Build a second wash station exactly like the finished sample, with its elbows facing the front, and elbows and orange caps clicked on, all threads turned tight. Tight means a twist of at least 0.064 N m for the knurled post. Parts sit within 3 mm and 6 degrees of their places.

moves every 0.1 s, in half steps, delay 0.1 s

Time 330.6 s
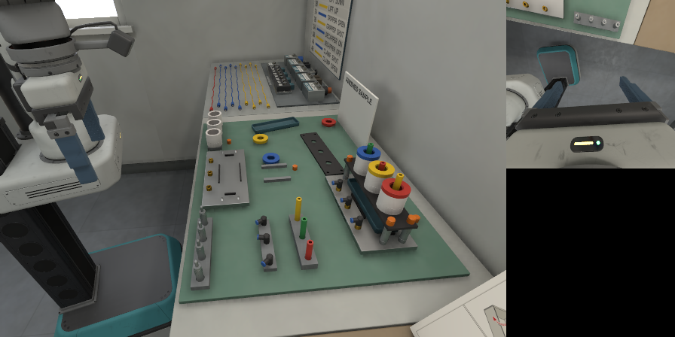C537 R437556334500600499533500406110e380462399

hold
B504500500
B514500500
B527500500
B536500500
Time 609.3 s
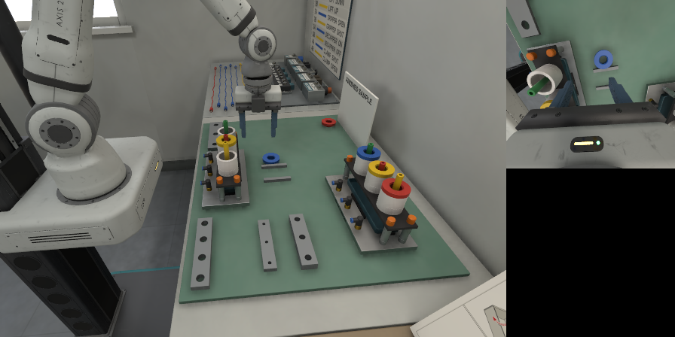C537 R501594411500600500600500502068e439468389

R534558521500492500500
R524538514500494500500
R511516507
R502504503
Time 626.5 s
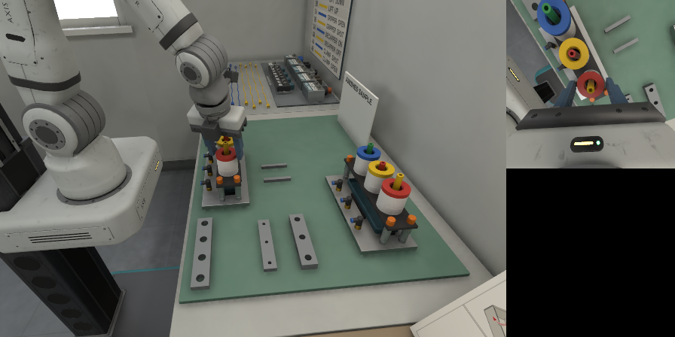C537 R480588383507597523595500469058e415460375

R494420499491500502500
R490398500482500506500
R484390502473500508500
R480398503472500509500
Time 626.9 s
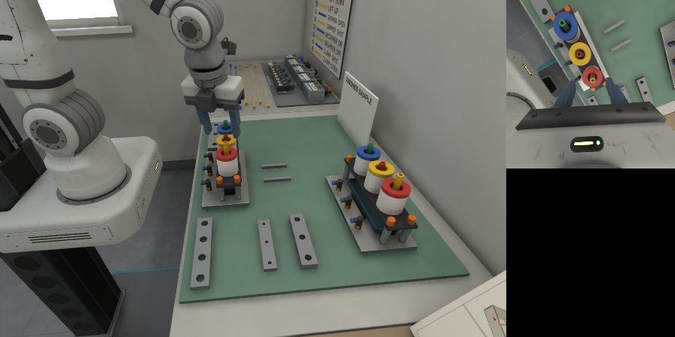C537 R479571383505599515595500469058e402459376

R481420502476500509500
R488448501485500507500
R496476501492500503500
hold
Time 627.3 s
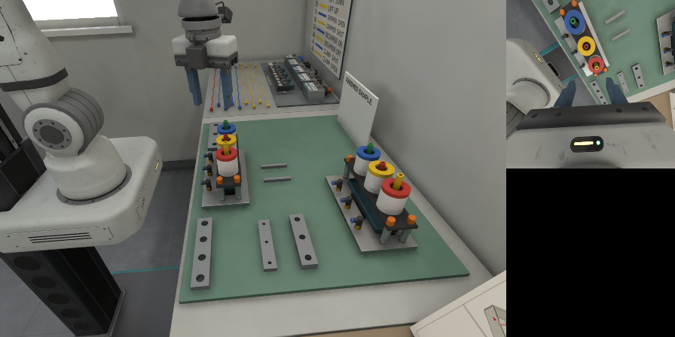C537 R476556383501600501595499469058e391460375

R500498500
hold
hold
hold
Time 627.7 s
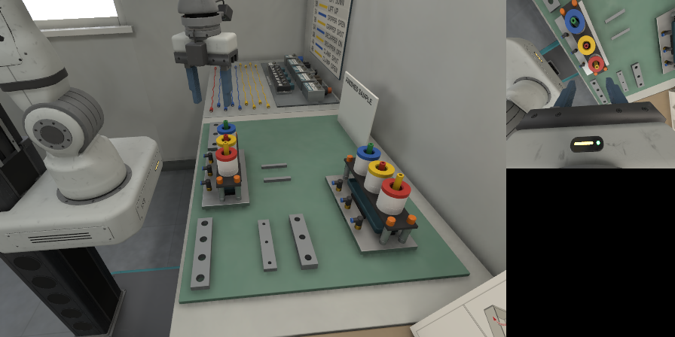C537 R476556383501600500595499469058e390460375

hold
hold
hold
hold
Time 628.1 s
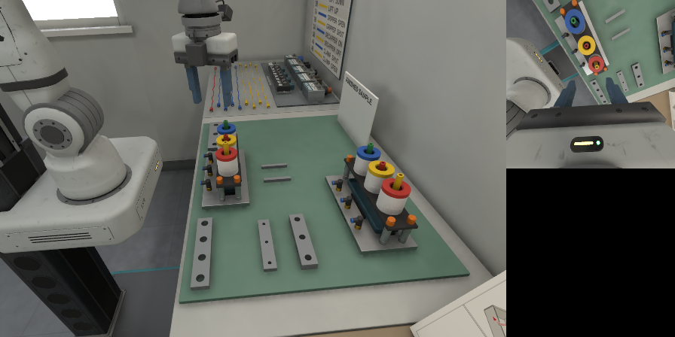C537 R476556383501600500595499469058e390460375

done
